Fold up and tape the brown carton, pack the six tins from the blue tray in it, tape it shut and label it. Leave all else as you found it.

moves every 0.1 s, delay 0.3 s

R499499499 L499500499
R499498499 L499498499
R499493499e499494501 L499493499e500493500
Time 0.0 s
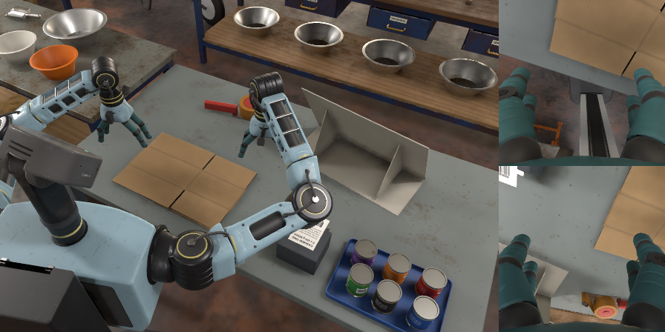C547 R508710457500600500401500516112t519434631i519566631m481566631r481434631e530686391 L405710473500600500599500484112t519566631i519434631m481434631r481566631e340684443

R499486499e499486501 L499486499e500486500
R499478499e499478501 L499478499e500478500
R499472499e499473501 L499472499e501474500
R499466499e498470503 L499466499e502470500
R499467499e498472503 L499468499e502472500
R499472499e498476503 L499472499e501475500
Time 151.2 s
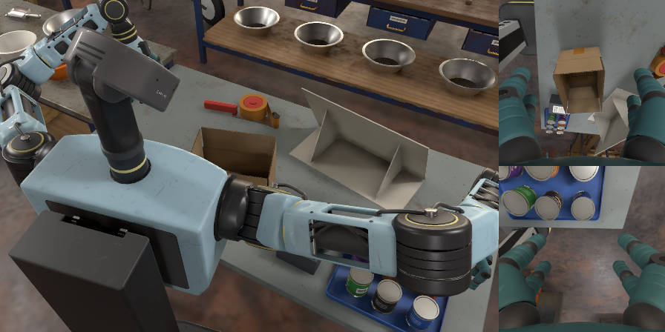C547 R605701362493599486589500454080t519452631i519548631m481548631r481452631e558617320 L427670483520598494528500596112t519566631i519434631m481434631r481567631e358648448

R499530499e502528501 L498530499e500529500
R499526499e501526500 L498527500e500527500
R499522499e500524500 L499523499e501524500
R499520499e499524500 L499521499e501523501
R499515500e498522500 L499516499e502520501
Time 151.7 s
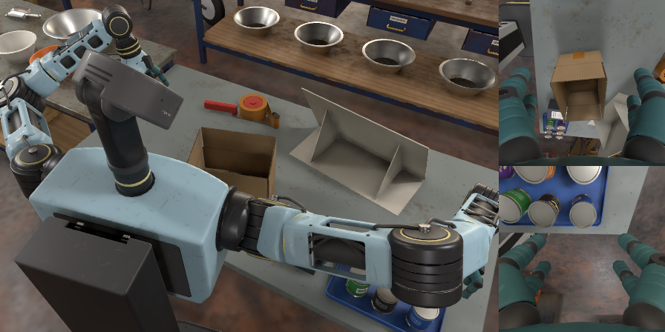C547 R605713362493599486589500454080t519452631i519548631m481548631r481452631e558627321 L428681483520598494528500596112t519566631i519434631m481434631r481567631e358658447

R499508500
hold
hold
hold
hold
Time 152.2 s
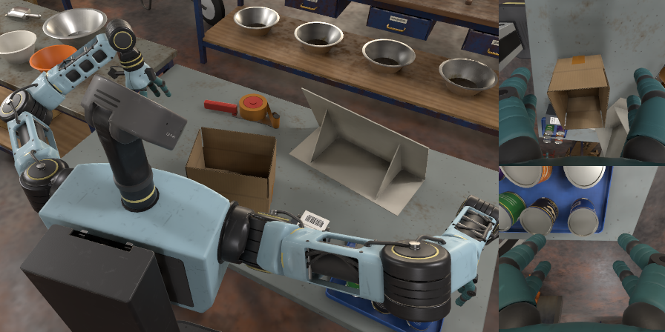C547 R605721362493599486589500454080t519452631i519548631m481548631r481452631e558637320 L428690483520598494528500596112t519566631i519434631m481434631r481567631e358667448

R499513497
R499526496
R499536495
R499536495
R499525496
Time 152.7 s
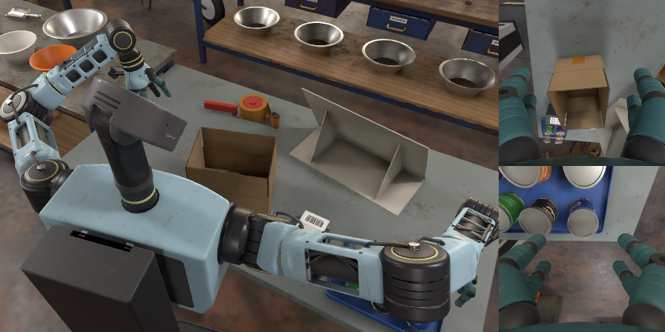C547 R605723361493599486589500454080t519452631i519548631m481548631r481452631e558637321 L427690483520598494528500596112t519566631i519434631m481434631r481567631e358667448

hold
hold
hold
hold
hold
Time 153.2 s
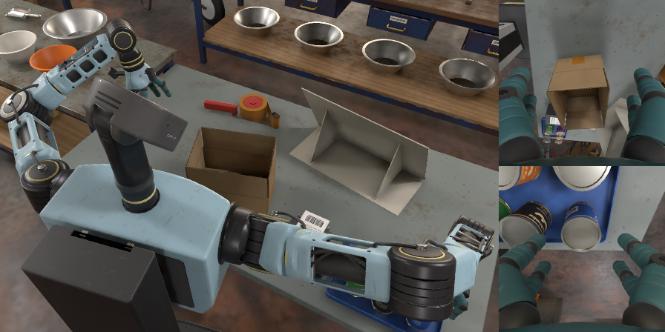C547 R605734360492599486589500454080t519452631i519548631m481548631r481452631e561641322 L428690483520598494528500596112t519566631i519434631m481434631r481567631e358667448

hold
R499500500 L499499499
Re502499501 L499497499e501498500
Re503497502 L499493499e501494500
R499500499e504494503 L499489499e500490500
Re505492504 L499486499e500486500
Re506490504 L498483499e500483500
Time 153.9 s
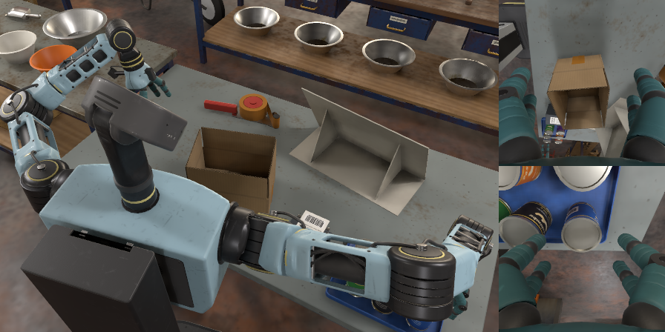C547 R605734360493599486589500454080t519452631i519548631m481548631r481452631e561641322 L428689483520598494528500596112t519566631i519434631m481434631r481567631e358667448

R499500499e507489505 L498480499e500480500
Re508488506 L499478499e501478500
Re508487506 L499476499e501476501
Re508486507 L499474500e501474501
Re508487507 L499473500e501474500
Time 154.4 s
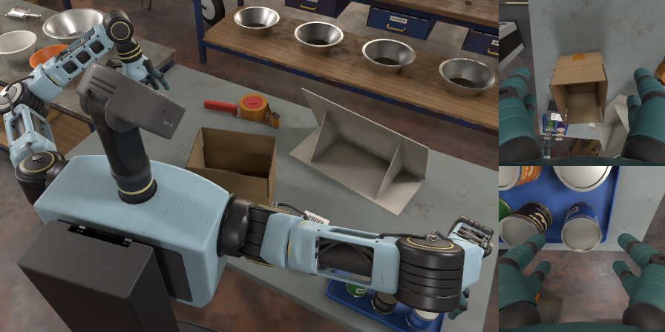C547 R605735360492599486589500454080t519452631i519548631m481548631r481452631e563637324 L427682483520598494528500596112t519566631i519434631m481434631r481567631e358661448

Re507487507 L499473499e501474500
Re507488506 L499474499e501476501
Re507488507 L498475499e500476500
Re507488507 L498477499e500476500
R499498499e506490507 L498479499e500478500
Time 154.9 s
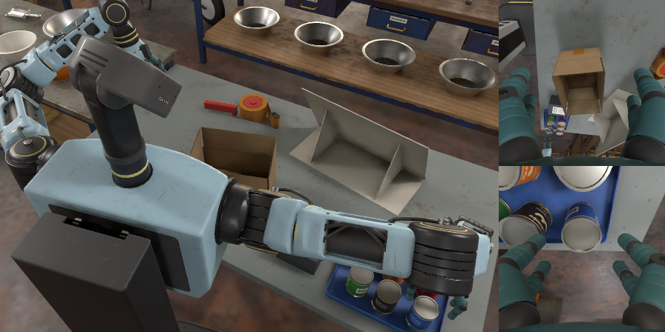C547 R605735360492599486589500454080t519452631i519548631m481548631r481452631e566632327 L428671483520598494528500596112t519566631i519434631m481434631r481567631e359650448

Re505491506 L499482499e500481500
Re504494504 L499485499e501485500
L499488499e501489501
L498493499e500493500
L498497499
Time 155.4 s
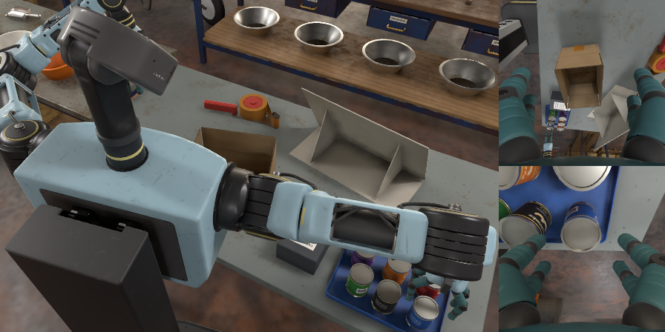C547 R605735360492599486589500454080t519452631i519548631m481548631r481452631e569627330 L428662483520598494528500596112t519566631i519434631m481434631r481567631e358640448

hold
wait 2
R499498500 B500500499
R500499502500499500500 B501501497
R500499504 B502502495
R501499507500498500500 B503503492
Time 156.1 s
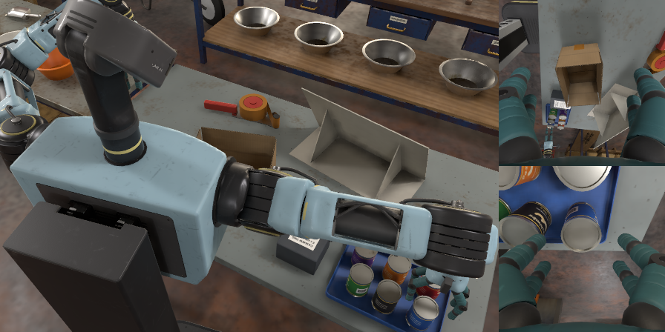C547 R605735360493599486589500454080t519452631i519548631m481548631r481452631e570626330 L428659483520598494528500596112t519566631i519434631m481434631r481567631e358637448

R501499509500498500500 B503504489
R502499510500497500500 B504504487
R502499512500496500500 B504505485
R503499514500496499500 B505506483
R503499516500496499500 B506507480
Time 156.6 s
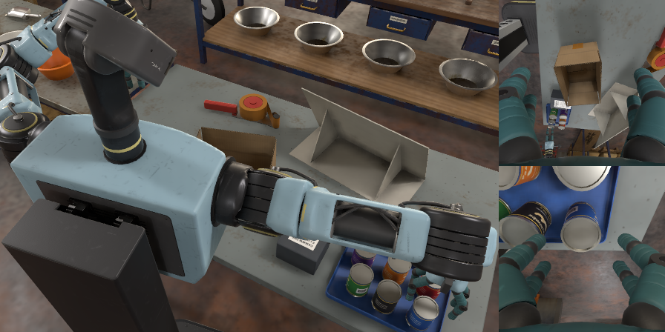C547 R605734360492599486589500454080t519452631i519548631m481548631r481452631e569627329 L430659484519598494530500595112t519566631i519434631m481434631r481567631e360637451

R503498517500495500500 B507507479
R504499519501495500500 B507507478
R504499519500494500500 B507507477
R505499520500495499500 B507508476
R505499519500494500500 B507508475
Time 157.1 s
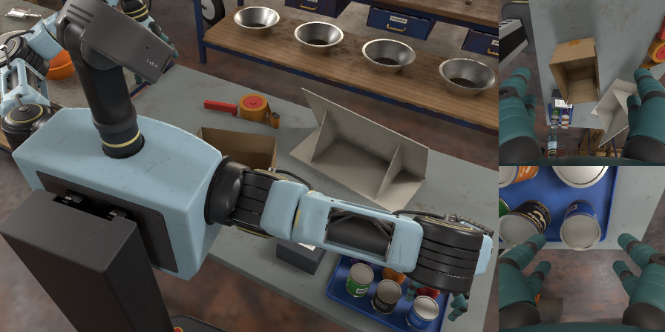C547 R605734359493599486589500453080t519452631i519548631m481548631r481452631e566630327 L436659489519598493536500593112t519566631i519434631m481434631r481567631e364637460

R504499520501494500500 B508508475
R504499520500494500500 B508508476
R505499521500495499500 B507508476
R505499520500495499500 B507508477
R504499518500495499500 B507508478
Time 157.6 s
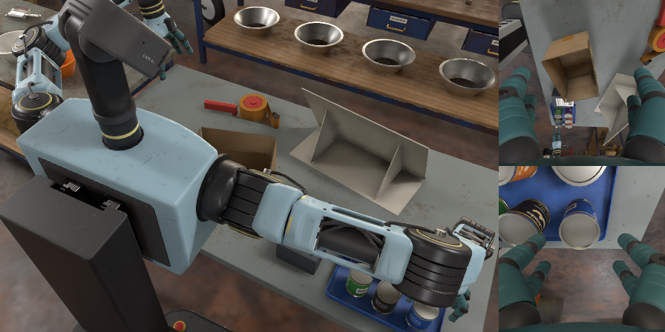C547 R605734359492599486588500453080t519452631i519548631m481548631r481452631e563635325 L444659493518598491544500590112t519566631i519434631m481434631r481567631e371637471

R503500517500495500500 B507507479
R503499517500495500500 B506506480
R503499515501496500500 B505506482
R503499513501496500500 B505505484
R502499511500497499500 B504504487
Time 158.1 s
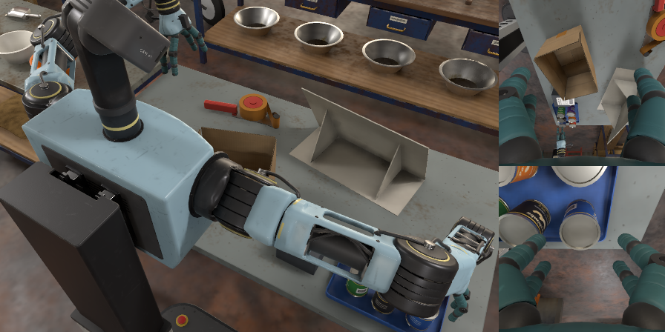C547 R605734359492599486588500453080t519452631i519548631m481548631r481452631e559640324 L453659498518598489551500586112t519566631i519434631m481434631r481567631e378637481

R502499509500497499500 B503504489
R501500507 B502503492
R500499504500498500500 B502502494
R499499503
hold
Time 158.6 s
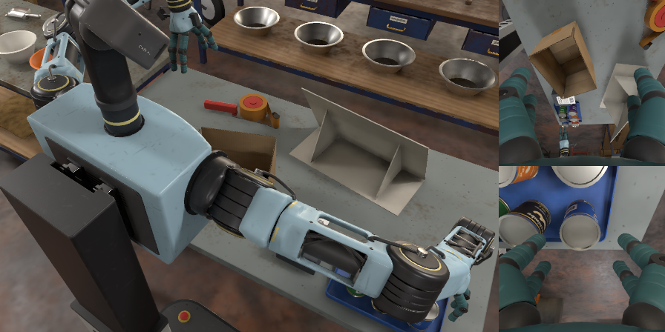C547 R605734359492599486588500453080t519452631i519548631m481548631r481452631e557644323 L460659500517598489556500583112t519566631i519434631m481434631r481567631e383637488

hold
hold
R498511501t500504500i500494500m500495500r500505500 L487511497500499500500
R499523503 L477523496500498500500
R498530503t500504500i500494500m500495500r500505500 L468533494
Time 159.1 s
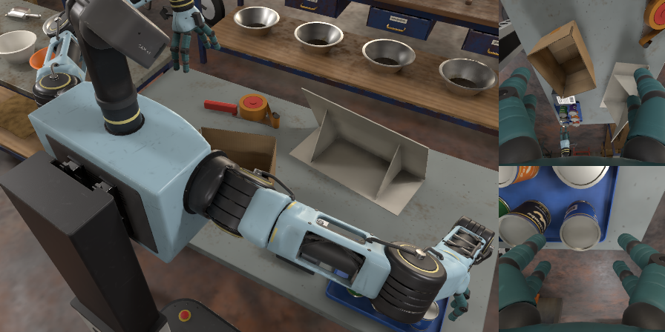C547 R605734359492599486589500454080t519452631i519548631m481548631r481452631e557644324 L461659501517598488557500582112t519566631i519434631m481434631r481567631e384637489

R498527502t500504500i500494500m500495500r500505500 L466535494500497500500
R498520500t500504500i500494500m500495500r500505500 L465535493
R499513500t500505500i500494500m500495500r500505500 L466534493500497500500
R499507499t500505500i500495500m500495500r500505500 L466534493
Rt500505500i500495500m500495500r500505500 L467534494499497500500
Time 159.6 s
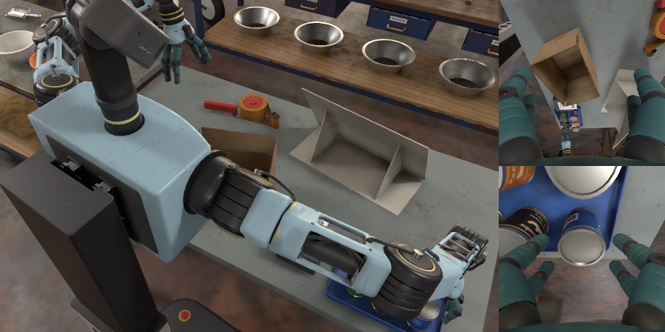C547 R605743360492599486589501454069t519457631i519542631m481543631r481457631e557649327 L452669499517598489555500584112t519566631i519434631m481434631r481567631e373641486

Rt500505500i500495500m500495500r500505500 L467534494
Rt500505500i500495500m500495500r500505500 L468532494499497500500
Rt500505500i500495500m500495500r500505500 L477522495
Rt500505500i500495500m500495500r500505500 L488511497
Rt500505500i500500501m500495500r500505500 L496503499
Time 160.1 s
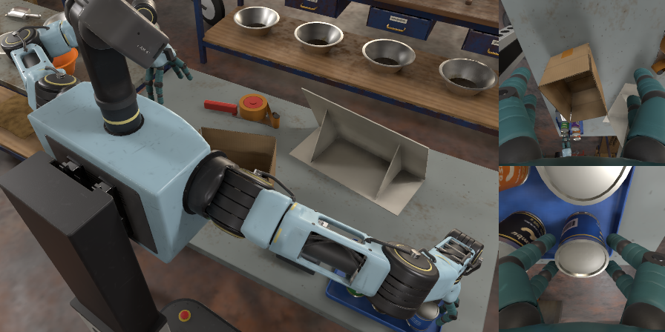C547 R605747360492599486589501454054t519464631i519534631m481536631r481464631e558652328 L438684496518598489552500586112t519566631i519434631m481434631r481567631e357641476

Rt500500499m500495500r500500499
Rt500509498i500485497m500487497r500514497
Rt500518495i500470491m500473492r500528492
Rt500526492i500461484m500463485r500538485
hold
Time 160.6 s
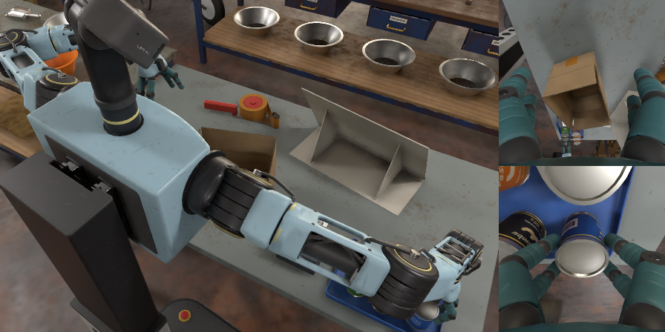C547 R605747360492599486589500454048t519469631i519533632m481531631r481468631e558652328 L433690495518598489550500587112t519566631i519434631m481434631r481567631e352640472

Ri500463484m500464485
R499498500
R499492500
R499484500
R499468499
R499453500
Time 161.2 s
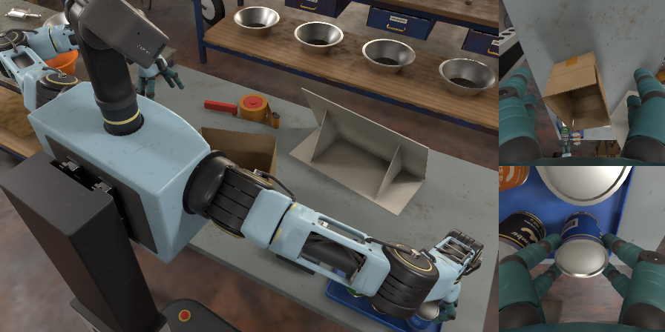C547 R605747360492599486589500454042t519471630i519529631m481529631r481471631e558652328 L433690495518598489550500587112t519566631i519434631m481434631r481567631e352640472

R497439503500498500500
R491433509500496500500
R475440521500495501500
R457453534500494501500
R442468543500494501500
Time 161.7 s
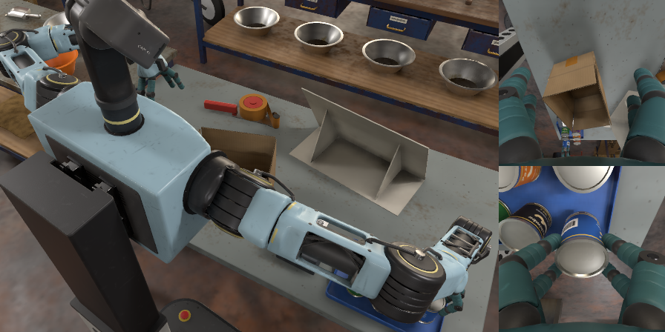C547 R605733361493599486589500455042t519471630i519529631m481529631r481471631e557644323 L433690495518598489550500587112t519566631i519434631m481434631r481567631e352640472

R435476546500494501500
R433480547500494501500
R433481547500494501500
R433481548500494501500
R433480548501494501500
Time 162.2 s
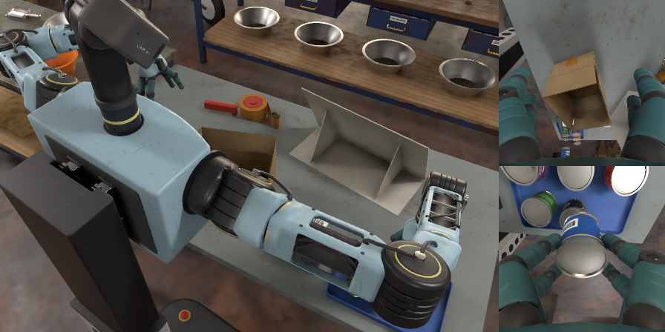C547 R588713374495599485593499462042t519471630i519529631m481529631r481471631e554636319 L433690495518598489550500587112t519566631i519434631m481434631r481567631e352640472

R432481548501494501500
R432481548501494501500e515530545
R433481548500494501500e514533556
R433480547500494501500
R433480547500493501500e506525573
